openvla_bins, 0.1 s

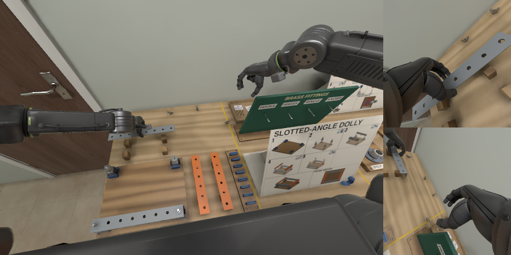R 193 -131 503, 0 58 82, -63 -64 45, 40, tips 12 13 104, 20 66 106, 5 66 105, -8 34 55, -18 32 50. L -225 19 656, 1 63 77, 15 76 -63, 30, tips 13 -18 104, 20 -61 105, 5 -61 105, -9 -36 47, -18 -35 43. Base. Head -9 54. Camera 644, 0 -58 -82

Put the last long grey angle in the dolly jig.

128 128 128 128 128 128 128 128 128 128 128 128 128 128 128 128 128 128 128 128 128 128 129 133 119 128 128 128 50 128 128 128 128 128 128 128 128 128 128 128 128 128 128 128 128 128 128 128 128
